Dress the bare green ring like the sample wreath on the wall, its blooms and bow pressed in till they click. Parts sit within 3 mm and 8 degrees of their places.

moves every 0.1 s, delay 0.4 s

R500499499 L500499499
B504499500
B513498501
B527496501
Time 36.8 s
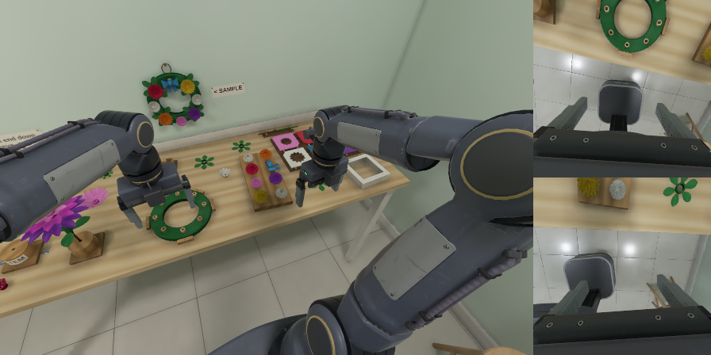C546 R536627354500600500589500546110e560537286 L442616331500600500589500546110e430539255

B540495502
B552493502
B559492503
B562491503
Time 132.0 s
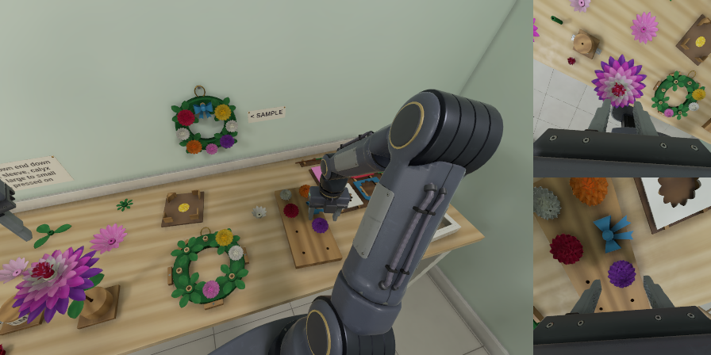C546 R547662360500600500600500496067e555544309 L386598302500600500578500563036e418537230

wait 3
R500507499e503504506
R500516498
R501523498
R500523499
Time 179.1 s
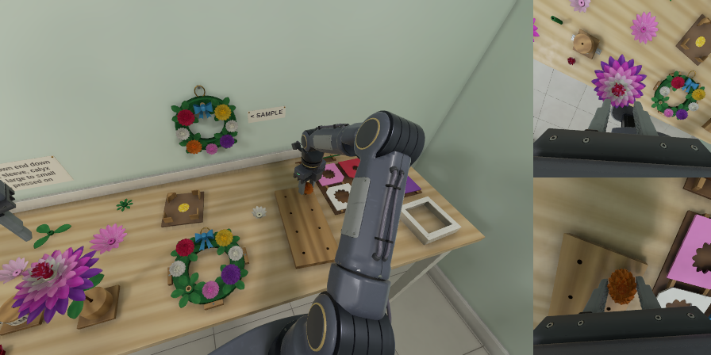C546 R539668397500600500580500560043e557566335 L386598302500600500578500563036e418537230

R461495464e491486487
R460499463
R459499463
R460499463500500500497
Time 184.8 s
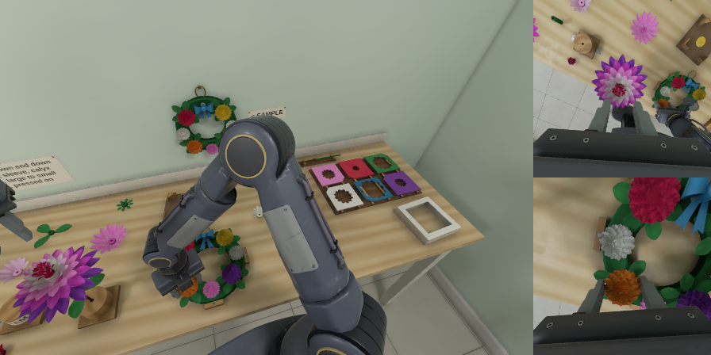C546 R447672309499600499579501561054e499555316 L387598302501600500578500563036e418537230

R501500500501500499510
R501501500501500499512
R501501500
hold
hold
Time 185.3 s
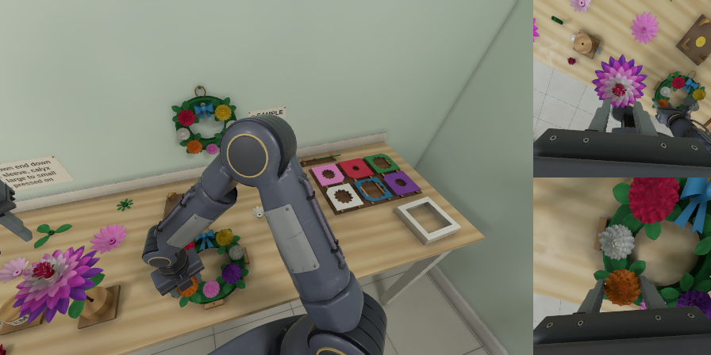C546 R447672309499600499579501561054e499555316 L387598302500600500578500563036e418537230

R501498499
R501489499
R501477500
R501464500e523487498
R503456500500500500514
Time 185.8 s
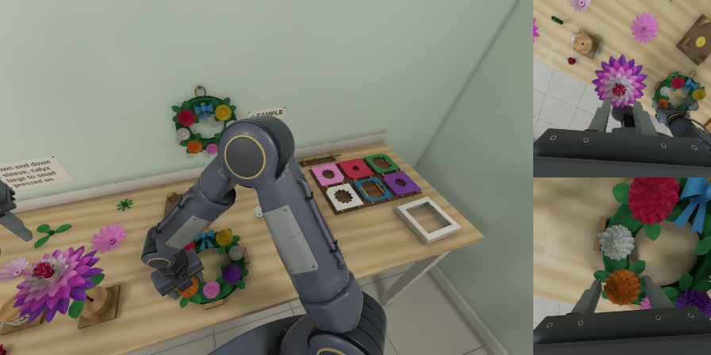C546 R447672309500600500579500561066e498555316 L387598302500600500578500563036e418537230

R509450502
R515451503
R522456505
R525463506
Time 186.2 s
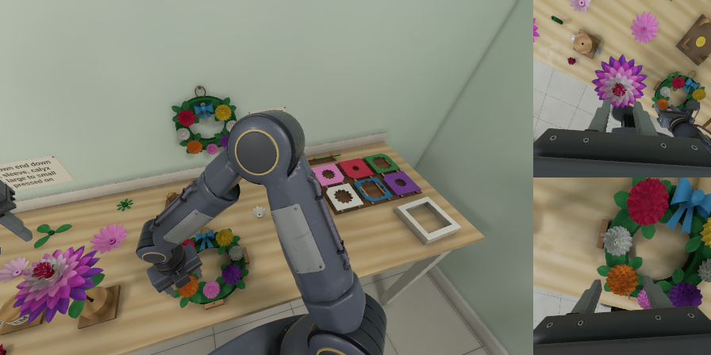C546 R447664309500600500579500561066e504551315 L387598302500600500578500563036e418537231

R523472506
R515481504
R508490502
hold
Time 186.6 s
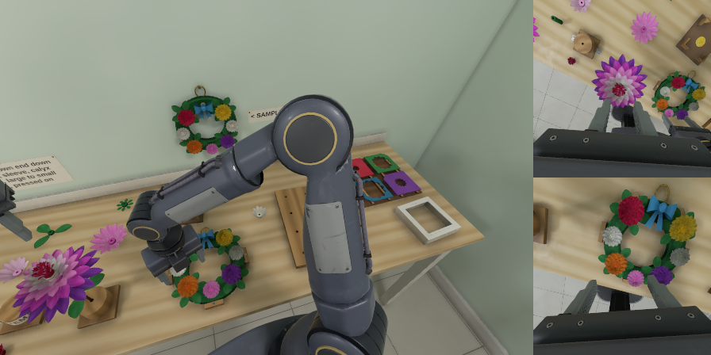C546 R454642311500600500579500561080e523542309 L387598302501600500578500563036e418537231

hold
R501500499
hold
hold
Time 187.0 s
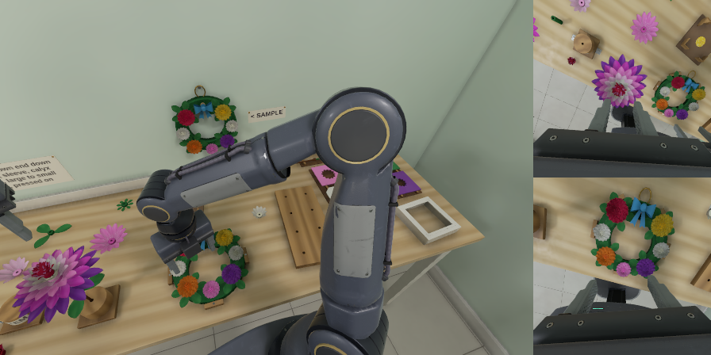C546 R458635313500600500579500561080e528540307 L386598302500600500578500563036e418537231

hold
hold
hold
hold
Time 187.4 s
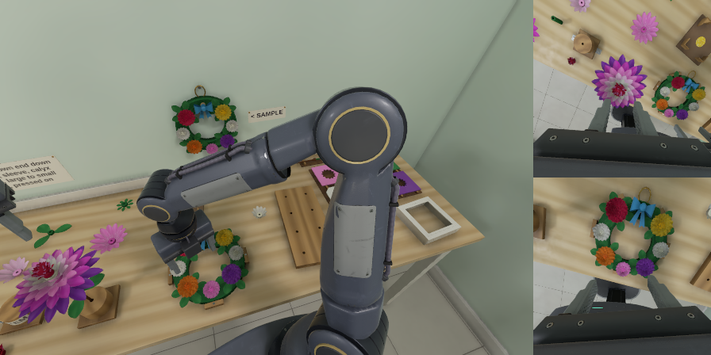C546 R459635313500600500579499561080e528540307 L386598302500600500578500563036e418537231

hold
hold
hold
hold
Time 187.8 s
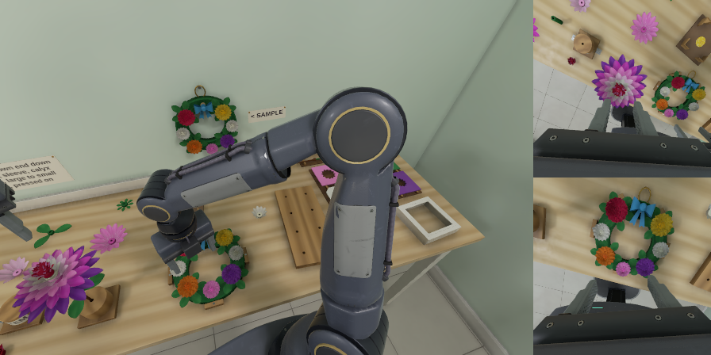C546 R459635313500600500579499561080e528540307 L386598302500600500578500563036e418537231

done
